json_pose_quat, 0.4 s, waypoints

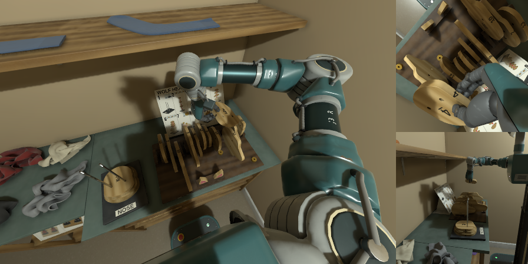R 457 -225 339, 13 -83 -55, 1 55 -83, 11, tips 15 34 124, 23 61 125, 6 60 125, -10 43 56, -22 42 51. Base. Head -20 53. Camera 123 -30 720, 56 -20 -80, -34 -94 0
{"arm": {"position": [0.457, -0.225, 0.339], "rotation": [0.061, -0.029, 0.879, -0.473], "gripper": 0.011, "thumb": [0.015, 0.034, 0.124], "index": [0.023, 0.061, 0.125], "middle": [0.006, 0.060, 0.125], "ring": [-0.010, 0.043, 0.056], "little": [-0.022, 0.042, 0.051]}, "base": [0.000, 0.000, 0.000], "head": [-0.351, 0.930]}

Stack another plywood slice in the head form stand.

{"arm": {"position": [0.442, -0.175, 0.340], "rotation": [0.042, -0.041, 0.737, -0.673], "gripper": 0.000, "thumb": [0.016, 0.051, 0.118], "index": [0.022, 0.052, 0.122], "middle": [0.006, 0.051, 0.121], "little": [-0.021, 0.041, 0.052]}, "head": [-0.350, 0.929]}
